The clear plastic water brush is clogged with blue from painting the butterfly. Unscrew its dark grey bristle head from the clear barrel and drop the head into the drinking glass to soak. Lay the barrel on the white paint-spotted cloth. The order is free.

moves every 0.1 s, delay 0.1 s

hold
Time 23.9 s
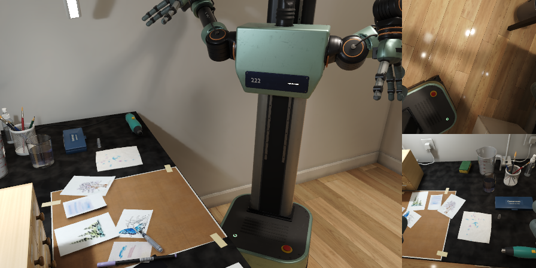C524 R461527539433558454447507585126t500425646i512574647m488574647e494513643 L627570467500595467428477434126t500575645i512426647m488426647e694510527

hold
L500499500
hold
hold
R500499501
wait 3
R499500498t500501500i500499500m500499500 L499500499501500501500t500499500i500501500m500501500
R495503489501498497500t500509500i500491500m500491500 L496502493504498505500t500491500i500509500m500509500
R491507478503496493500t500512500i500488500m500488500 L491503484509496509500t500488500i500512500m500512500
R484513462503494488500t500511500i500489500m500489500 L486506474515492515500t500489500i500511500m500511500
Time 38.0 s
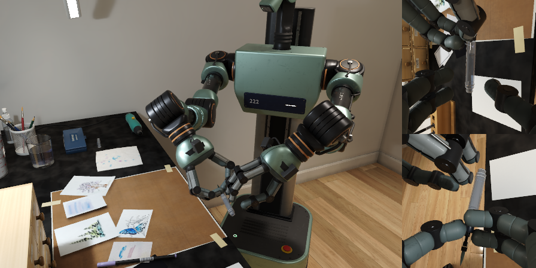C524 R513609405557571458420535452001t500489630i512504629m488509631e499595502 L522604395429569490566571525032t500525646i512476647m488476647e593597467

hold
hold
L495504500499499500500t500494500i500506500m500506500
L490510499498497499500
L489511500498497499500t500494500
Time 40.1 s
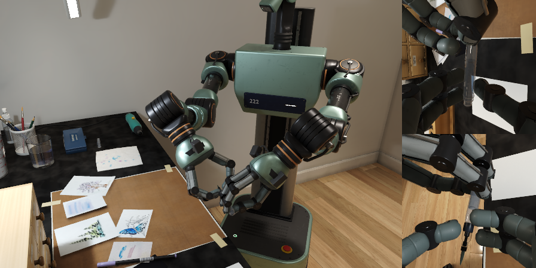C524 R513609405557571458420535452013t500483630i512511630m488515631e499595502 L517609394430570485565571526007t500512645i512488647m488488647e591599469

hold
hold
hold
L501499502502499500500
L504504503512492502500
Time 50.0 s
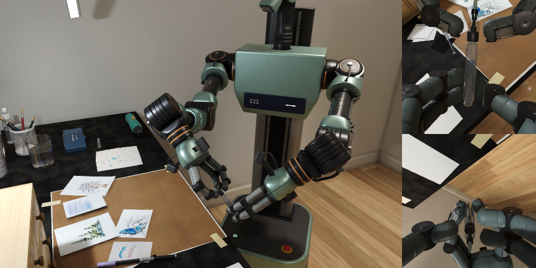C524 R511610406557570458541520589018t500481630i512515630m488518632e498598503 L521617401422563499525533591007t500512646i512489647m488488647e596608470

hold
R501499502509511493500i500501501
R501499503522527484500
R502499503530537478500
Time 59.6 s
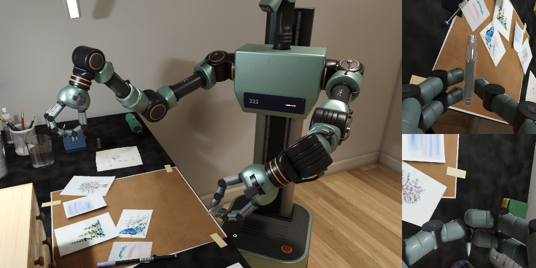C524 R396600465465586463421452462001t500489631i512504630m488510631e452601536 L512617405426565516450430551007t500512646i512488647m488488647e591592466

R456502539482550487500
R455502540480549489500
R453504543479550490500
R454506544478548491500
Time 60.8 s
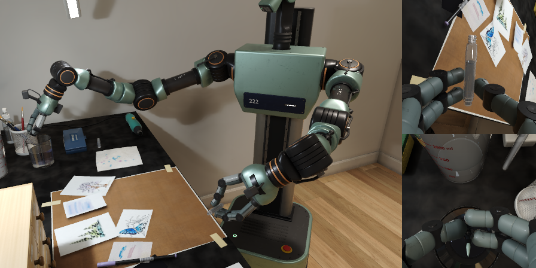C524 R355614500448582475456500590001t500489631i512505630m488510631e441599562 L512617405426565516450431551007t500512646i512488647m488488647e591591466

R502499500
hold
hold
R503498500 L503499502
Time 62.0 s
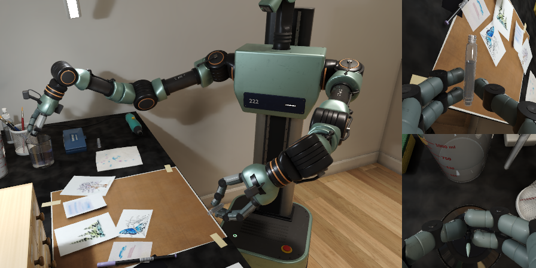C524 R356615500448582475456500590001t500489631i512505630m488510631e441599562 L512617405426565516450431551007t500512646i512488647m488488647e591592466

Rt500496500i500504500m500504500
Rt500495500i500505500m500505500
Rt500491500i500513501m500509500
Rt500493499
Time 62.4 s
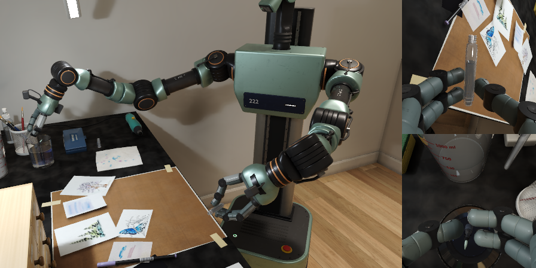C524 R356615500448582475456500590008t500485631i512508630m488513631e441599562 L512617405426565516449431551008t500513646i512488647m488488647e591592466

Li500502499
hold
Ri500502500
hold
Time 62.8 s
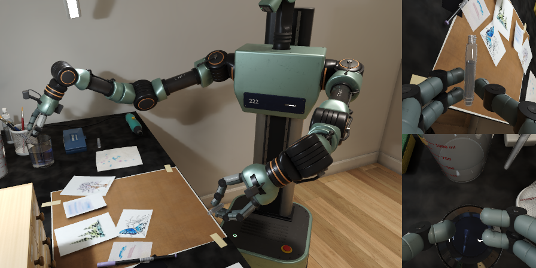C524 R356615500448582475456500590024t500479630i512519631m488520631e441599562 L512617405426565516449431551008t500513646i512488647m488488647e591592466

Rm500500499
hold
hold
Lt500497499
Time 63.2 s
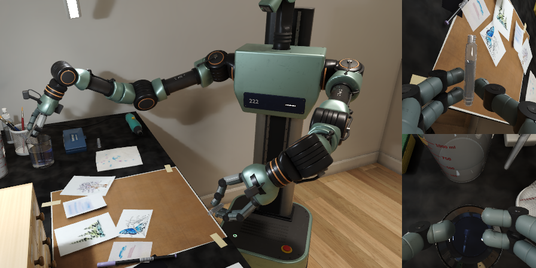C524 R356615500448582475456500590025t500478630i512520631m488520631e441599562 L512617405426565516450431551008t500513646i512488647m488488647e591592466

hold
R501498502
hold
hold
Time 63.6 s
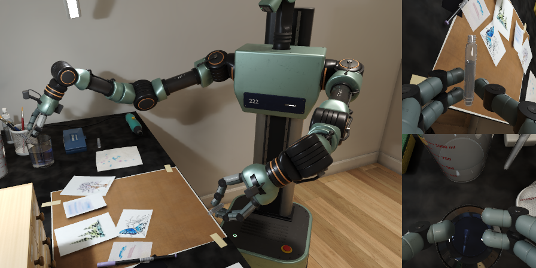C524 R356614500448582475456500590025t500478630i512520631m488520630e441599562 L512617405426565516450431551008t500513646i512488647m488488647e591592466

hold
R503488499
R506477496
R518471485500498499500
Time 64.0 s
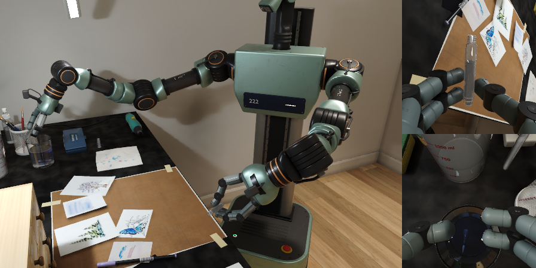C524 R356613500449582475456500590025t500478630i512520631m488520630e441599561 L512617405426565516449431551008t500513646i512488647m488488647e591592466

R532472473500496497500
R542479464501494496500
R547488460501493496500
R549493458500492496500
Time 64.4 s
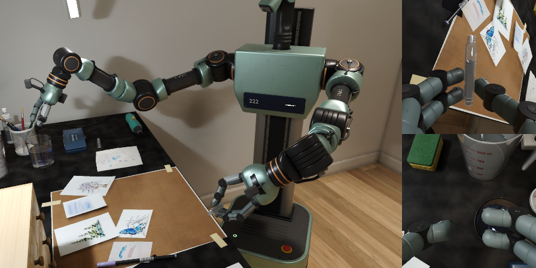C524 R368603490453584473452501587025t500478630i512520631m488520630e443597552 L512617405426565516449431551008t500513646i512488647m488488647e591592466

R549495459499492496500
R550496459498491497500
R551497460497490497500
R550498462497490497500
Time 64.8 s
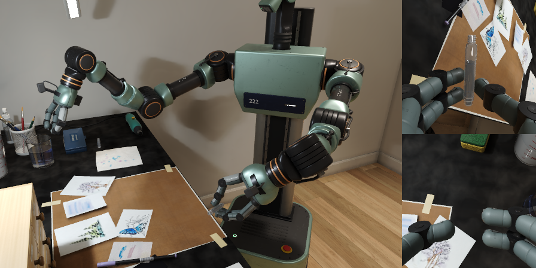C524 R389601471461586467441504581025t500478630i512520631m488520630e450600540 L512617405426565516450431551008t500513646i512488647m488488647e591592466

R551499462497490496500
R553499462497490496500
R553499463497490495500
R552500465497490494500
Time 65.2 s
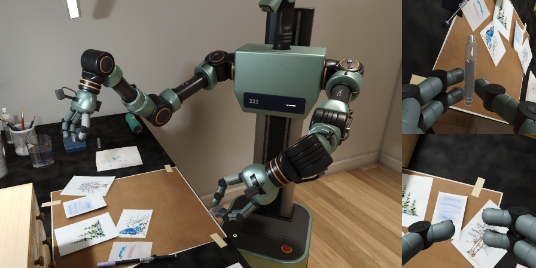C524 R412601455471586458430511571025t500478630i512520631m488520630e459604529 L512617405426565516449431551008t500513646i512488647m488488647e591592466

R553501466496490494500
R554501467496490493500
R555501467496490492500
R554501468496489491500
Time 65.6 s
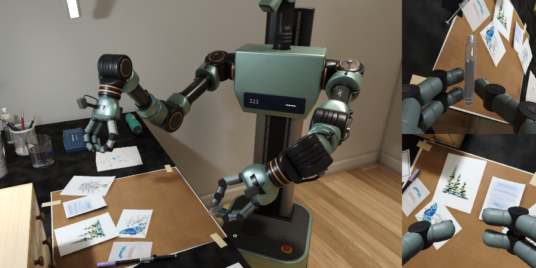C524 R435602439486586451422521559025t500478630i512520631m488520630e470606520 L512617405426565516449431551008t500513646i512488647m488488647e591592466

R554501469495488490500
R555502471495488489500
R557503471496488488500
R555503472496489488500
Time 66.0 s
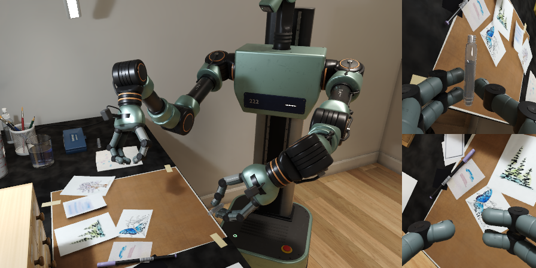C524 R459603426507583445418536544025t500478630i512520631m488520630e480606513 L512617405426565516449431551008t500513646i512488647m488488647e591592466

R557504472496488487500
R557506474496488487500
R557508474496489487500
R553513473496491488500
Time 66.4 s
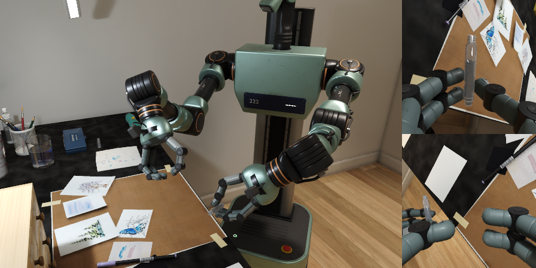C524 R484605414532577445420553527025t500478630i512520631m488520630e489604508 L512617405426565516450431551008t500513646i512488647m488488647e591592466

R548519473497493490500
R537522476498496494500
R523521481499499498500
R512515488
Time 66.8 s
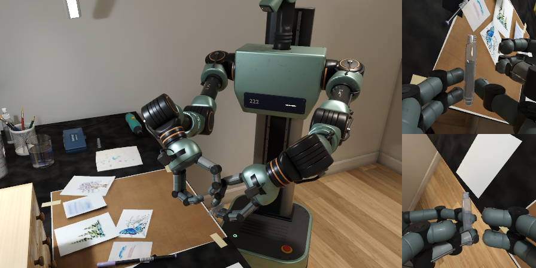C524 R505613402548569446426565517025t500478630i512520631m488520630e498603505 L512617405426565516450430551008t500513646i512488647m488488647e591592466

R506509494
hold
R501500501
hold
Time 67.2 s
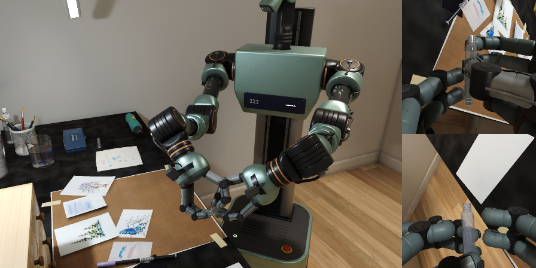C524 R508617398548569446426565517025t500478630i512520631m488520630e500602504 L512617405426565516450430551008t500513646i512488647m488488647e591592466

hold
hold
hold
hold
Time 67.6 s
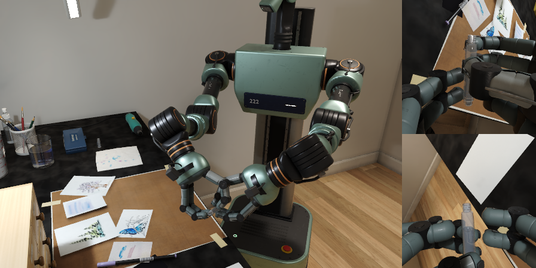C524 R508617398548569446426565517025t500478630i512520631m488520630e500602504 L512617405426565516450430551008t500513646i512488647m488488647e591592466

R500499502
hold
hold
R500499501
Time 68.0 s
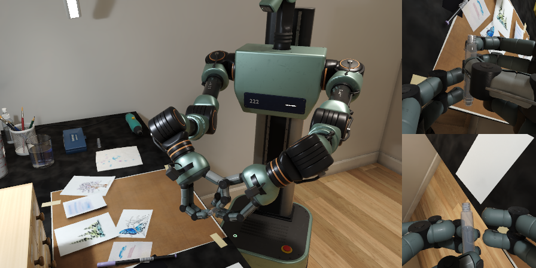C524 R508618399548569446426565517025t500478630i512520631m488520630e500602504 L512617405426565516450430551008t500513646i512488647m488488647e591592466

hold
Rt500506500i500495500m500495500
hold
R500499500i500495500
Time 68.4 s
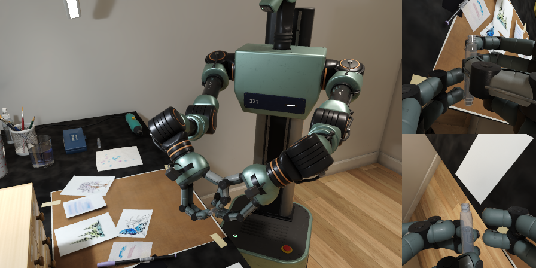C524 R508618398548569446426565517023t500479630i512519631m488520630e500602504 L512617405426565516450430551008t500513646i512488647m488488647e591592466

Rt500503500i500495500m500495500
Rt500503500i500495500m500495500
R501499502i500495500
Rt500498499i500495500m500495500
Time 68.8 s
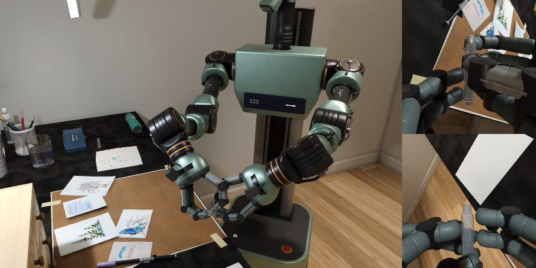C524 R508618398548569446426565517012t500485630i512513631m488513630e499601504 L512617405426565516450430551008t500513646i512488647m488488647e591592466

Rt500499499i500499500m500500501
Rt500500499m500501500
Rt500503499i500501499m500500499 Lt500498500i500501500m500501500
Lt500499500i500500501m500501500
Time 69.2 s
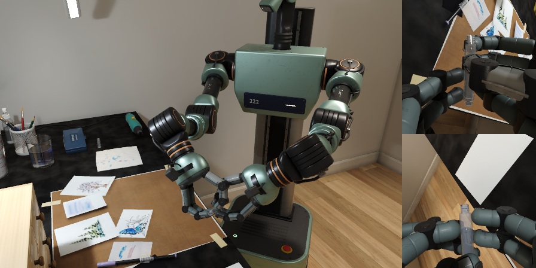C524 R508618398548569446426565517011t500483630i512511631m488512631e500601504 L512617405426565516450430551008t500513646i512487647m488488647e591592466

Rt500503499i500499499 Lt500502500i500498500m500498500
Lt500503500i500497500m500497500
Lt500504499i500496499m500496499
Lt500507499i500493499m500493499
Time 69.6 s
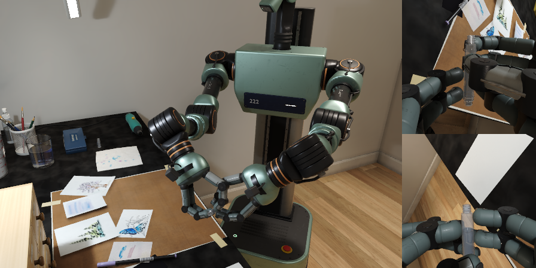C524 R508618398548569446426565517009t500485629i512512630m488512630e500601504 L512617405426565516450430551011t500514647i512486648m488486648e591592466

Rm500498500 Lt500505499i500496499m500495499
hold
Lm500499500
hold
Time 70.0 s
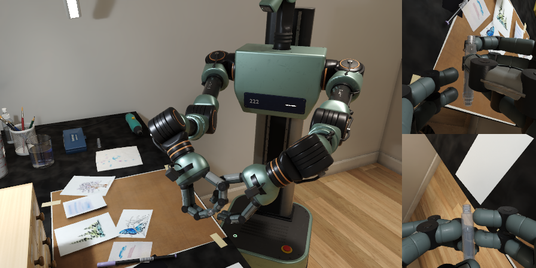C524 R508618398548569446426565517009t500485629i512511630m488512631e500602504 L512617405426565516450430551022t500520646i512481647m488481647e591592466

L504496501
L509492500
R496502503 L516486498
R489507505 L522481497
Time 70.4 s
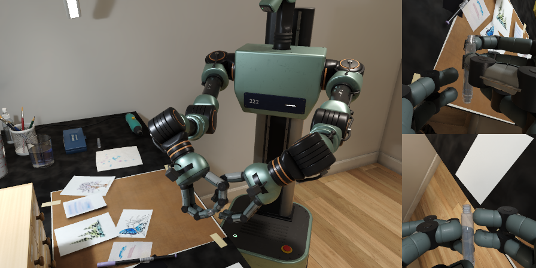C524 R508618398548569446426565517009t500485629i512512630m488511631e500602504 L513616405426565516450431551022t500520645i512481646m488481647e592593466

R476509511501501501500 L525478496
R458506520503504502500 L524478496
R448498527504506504500 L519482497
R445489531505508505500 L514487499
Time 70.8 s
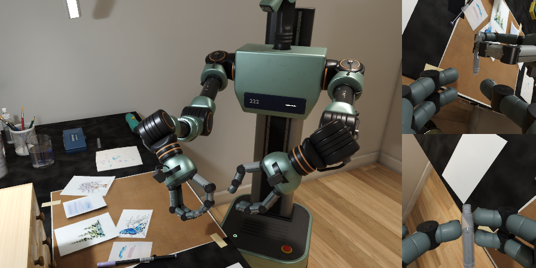C524 R498621402546571446426564520009t500485629i512511630m488511631e494605506 L523608402426565515449431551022t500520645i512481646m488481647e596593464

R447484534505510506500 L509492500
R448482535505510507500
R449481536504511507500 L501498502
R451480536503511506500
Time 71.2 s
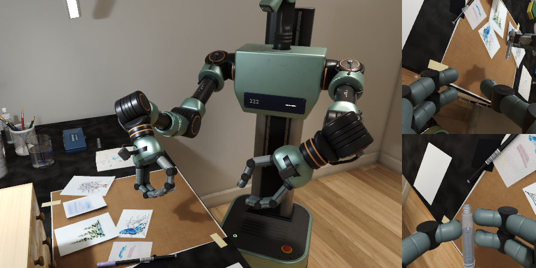C524 R474616416532578446424555534009t500485629i512511630m488511631e483608512 L527604402426565516450430551022t500520645i512481646m488481647e598592463

R451480538503511505500
R453480539502511504500
R453480541501511503500
R455480543501510502500
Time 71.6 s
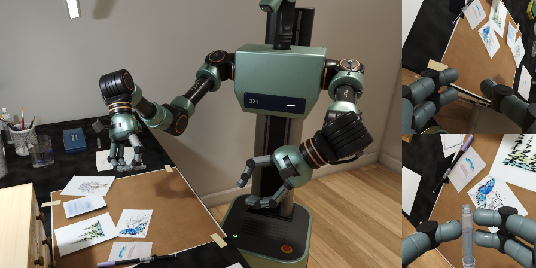C524 R452608431516581444427548549009t500485629i512511630m488511631e471608520 L527604402426565516450430551022t500520645i512481646m488481647e598592463

R457481544501509500500
R458482547501509498500
R461484550501508498500
R465488552501507499500
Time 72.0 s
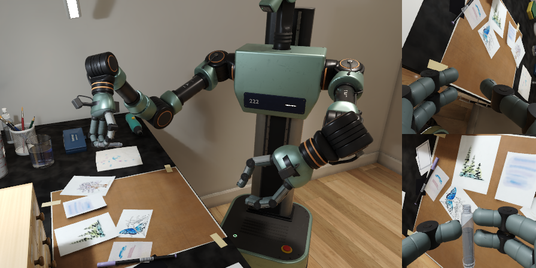C524 R432600450508582444435547559009t500485629i512511630m488511631e457606534 L527604402426565516450430551022t500520645i512481646m488481647e598592463

R470496555504507501500
R475504557507507504500
R483514556510506507500
R491525556514505508500
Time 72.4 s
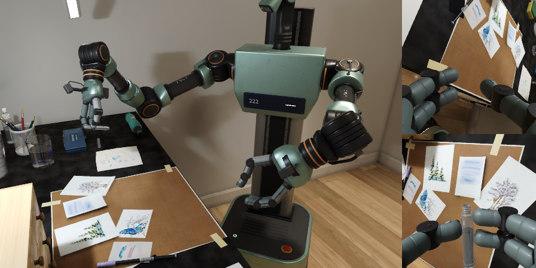C524 R417598473501585448441543569009t500485629i512511630m488511631e445603555 L527604402426565516450431551022t500520645i512481646m488481647e598592463

R500534551516506505500
R505540548518509500500
R509543544518513494500
R511547543517517490500
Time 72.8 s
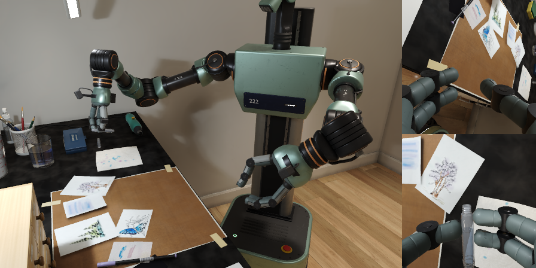C524 R415612496490594468446522581009t500485629i512511630m488511631e440601578 L527604402426565516450431551022t500520645i512481646m488481647e598592463

R510547535513517490500
R507547524509513492500
R505540514506508495500
R503524506
